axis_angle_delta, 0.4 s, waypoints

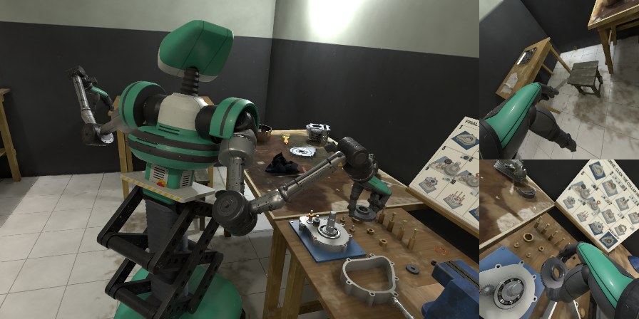R 106 -623 136, 0 0 -100, 79 -61 0, 64, tips 15 8 124, 24 86 125, 6 86 125, -10 42 56, -22 42 51. L 241 677 169, 0 0 -100, -100 0 0, 96, tips 15 12 123, 21 -106 124, 4 -106 125, -13 -107 122, -28 -104 102. Base. Camera -710 -660 581, 81 44 -39, 50 -86 6

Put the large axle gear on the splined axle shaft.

right position: -1.1 7.8 -0.7; rotation: 0.08 -0.01 1.00 8.4; gripper: 4.9; thumb: 0.1 2.0 -0.1; index: -0.1 -0.9 0.0; middle: 0.0 -1.1 -0.2; ring: 0.0 0.0 0.0; little: 0.0 0.0 0.0
left position: 0.0 0.1 0.0; rotation: -0.98 0.17 -0.13 0.1
base: 0.0 0.0 0.0
